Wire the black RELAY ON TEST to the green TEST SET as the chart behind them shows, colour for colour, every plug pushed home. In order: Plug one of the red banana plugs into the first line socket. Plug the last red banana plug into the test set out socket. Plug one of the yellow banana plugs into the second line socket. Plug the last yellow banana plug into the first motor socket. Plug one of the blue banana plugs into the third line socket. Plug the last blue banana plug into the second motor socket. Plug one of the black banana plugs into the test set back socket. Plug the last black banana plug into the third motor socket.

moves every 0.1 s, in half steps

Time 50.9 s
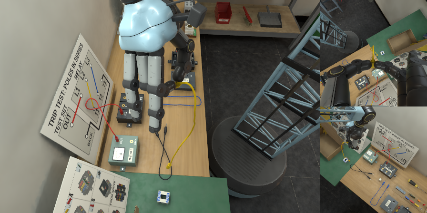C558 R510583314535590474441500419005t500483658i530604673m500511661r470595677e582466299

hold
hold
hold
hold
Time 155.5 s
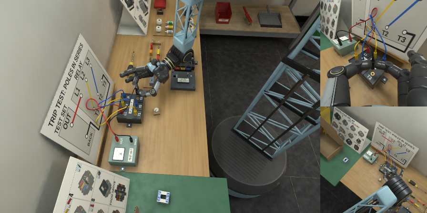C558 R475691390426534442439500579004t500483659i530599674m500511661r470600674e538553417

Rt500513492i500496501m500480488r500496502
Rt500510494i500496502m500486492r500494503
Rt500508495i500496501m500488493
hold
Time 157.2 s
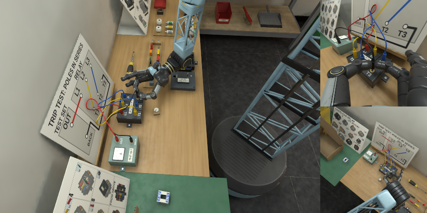C558 R475698390424528441439501579005t500483658i530595676m500511661r470595677e540564419

R502514501t500510494m500485491
Rt500512493m500482489
Rt500513492m500480487
Rt500515491m500477485
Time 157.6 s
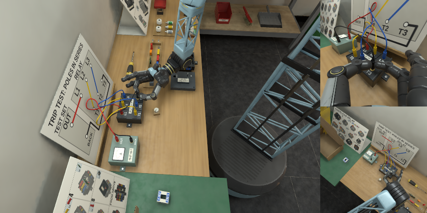C558 R475699390424528441439501579005t500483658i530595676m500512661r470595677e541565419

Rt500516489m500475482
Rt500517489m500474482
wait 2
Rt500509495m500486492
R500500500t500500499m500499500
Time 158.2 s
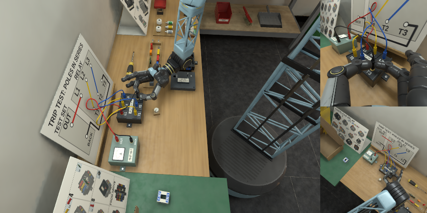C558 R475699390424528441439501579004t500484659i530595676m500511661r470595677e541565419

Rt500499500m500501500
Rt500499500
Rt500498500m500502500
Rm500502500
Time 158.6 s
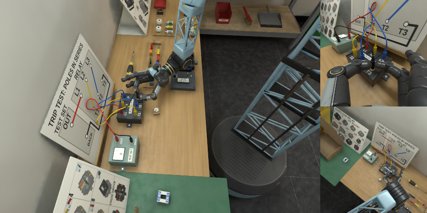C558 R475699390424528441439501579006t500483658i530595676m500512661r470595677e541565419

Rt500497500m500503500
Rt500499500i500514492m500503500r500515492
Rt500500499i500517491m500502499r500522487
Rt500501499i500517490r500522486
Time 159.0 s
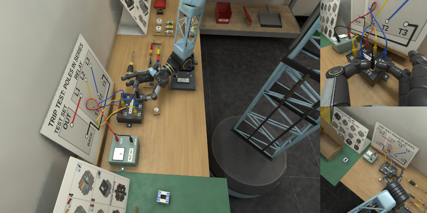C558 R475699390424528441439501579011t500481658i530605671m500515661r470606671e541565419

Ri500515490r500515489
Rt500501500i500513490r500510492
Ri500510492
Ri500506495r500504497
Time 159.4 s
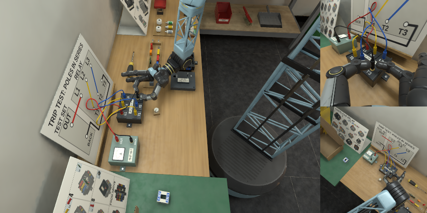C558 R475699390424528441439501579011t500482658i530621660m500516660r470622659e541565419

R501494498r500502498
R501488498r500501499
R497482497
R496482494r500504496
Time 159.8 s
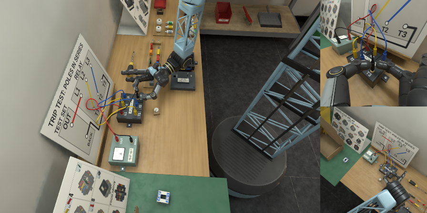C558 R475697390424528441439501579010t500482658i530625657m500516660r470622660e540563419

R494486492
R495492490
R494496492r500503497
hold
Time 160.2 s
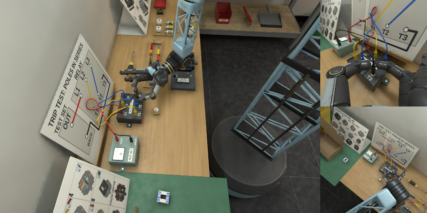C558 R474695388424529441439501579010t500482658i530625657m500516660r470622659e539561418

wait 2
Rt500502500m500498500
Rt500501500
Rt500504498i500497503m500493497r500502498
Rt500501500i500500499m500498500r500504497
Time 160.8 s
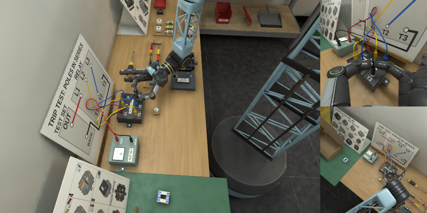C558 R474695388424528441439501579006t500483658i530624657m500513660r470621660e539561418

Rt500501499i500500499m500498499
Rt500504498i500497502m500494497r500500499
R500502500t500506497i500495504m500490495r500493506
Ri500494505
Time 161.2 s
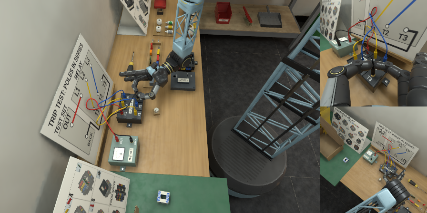C558 R474695388424528441439501579001t500485657i530616664m500510658r470621660e539561418

R500504500i500495504r500492506
R502508501t500504499i500496503m500494498r500492506
R503512499t500503499i500496502m500496498r500492506
R503516499i500497502m500497499r500492505
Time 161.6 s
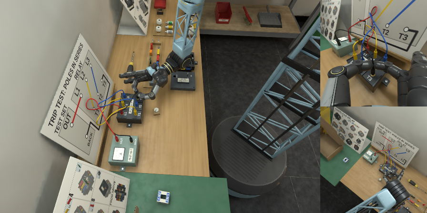C558 R474696388424528441439501579001t500485657i530610669m500510659r470612668e540562418

R501520498t500502500i500500499r500496503
R502522501i500499500m500498500r500501499
R503520499t500501500i500501499m500499500
Ri500500499r500507495
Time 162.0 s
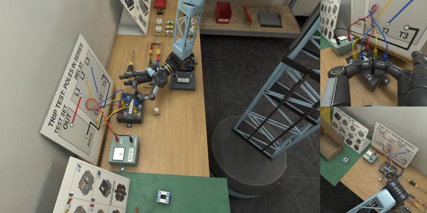C558 R474697388424528441439501579001t500485657i530608669m500510659r470607671e540564418

Ri500503498r500510493
R503516499i500504498
Ri500503499m500498500
Rt500502500i500498501r500501499
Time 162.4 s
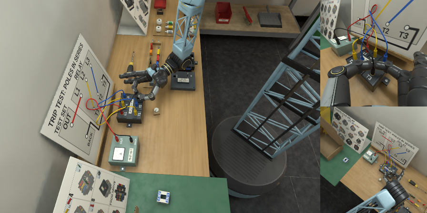C558 R474697388424528441439501579001t500485657i530613667m500510658r470616665e540564418

Ri500499500m500497500r500499501
Ri500499500
Ri500496502
Rm500498500
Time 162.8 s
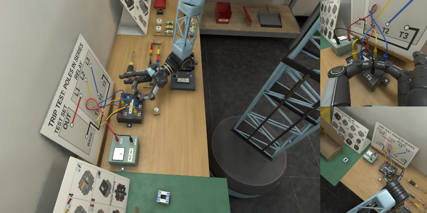C558 R474697388424528441439501579001t500485657i530610668m500510658r470615666e540564418

R503512499t500499500i500502499m500502500r500503498
R501508498t500494501i500511492m500508501r500506495
R501504498t500491501i500514490m500511502
R498498499t500491501i500513490m500511502r500505496
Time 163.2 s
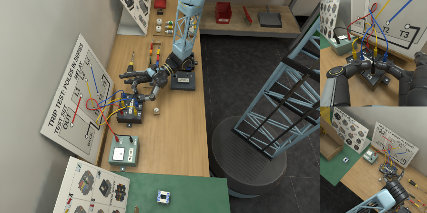C558 R474698388424529441439501579012t500481658i530616663m500516659r470617663e540564417

Rr500505496
R500496500t500497500m500502500r500505496
Rt500499500r500505495
Ri500501499
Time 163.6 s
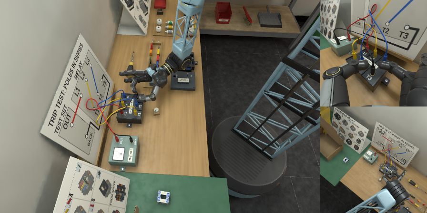C558 R473697388424529441439501579023t500476658i530624658m500522660r470622659e540563418

hold
Rr500501499
R504498501t500498500m500502500
R517494512t500495500m500506500
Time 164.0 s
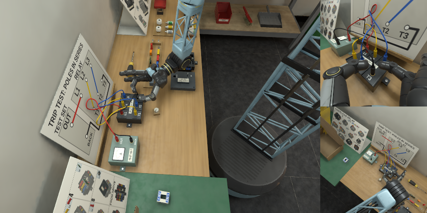C558 R474697388424528441439501579023t500475658i530625657m500522660r470625657e540563418

R535488522t500492500m500509500
R549484525m500507500
R558482522
R566480516
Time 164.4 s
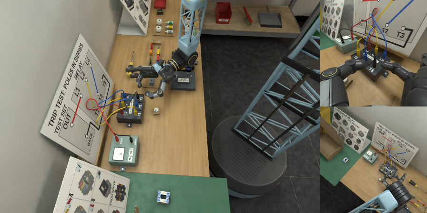C558 R483694393424529442439501579038t500468658i530625657m500530660r470624657e541559422

R573476514500498500500
R575462521501496498500
R575452534503494497500
R572444543504490495500
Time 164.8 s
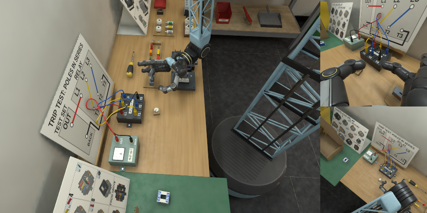C558 R498687398425531441438500579039t500468658i530625657m500531660r470624657e541551426

R567440546504490493500
R559442543504490495500
R552450539506490496500
R540462531503492497500
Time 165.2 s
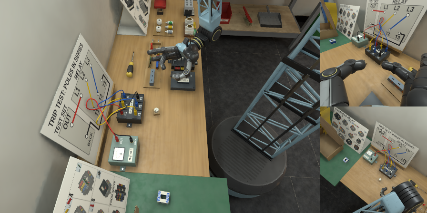C558 R511676406430536438434500575040t500468658i530625657m500531660r470624657e542538430

R526472522501494498500
R513488511
R505496504500498500500
hold
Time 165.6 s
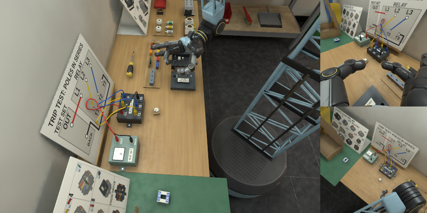C558 R515672409432537437432500573040t500468658i530625657m500531660r470624657e542535431

hold
hold
hold
hold
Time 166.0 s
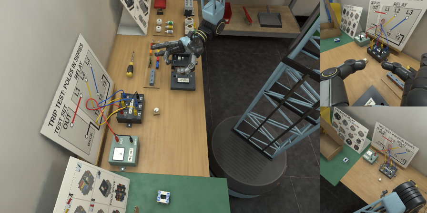C558 R515672409432537437432500573040t500468658i530625657m500531660r470624657e542535431

hold
hold
hold
hold
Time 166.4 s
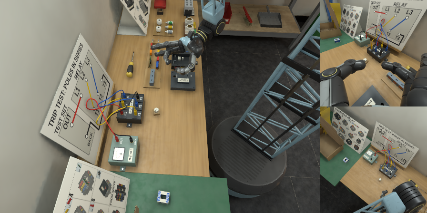C558 R515672409432537437432500573040t500468658i530625657m500531660r470624657e542535431

done
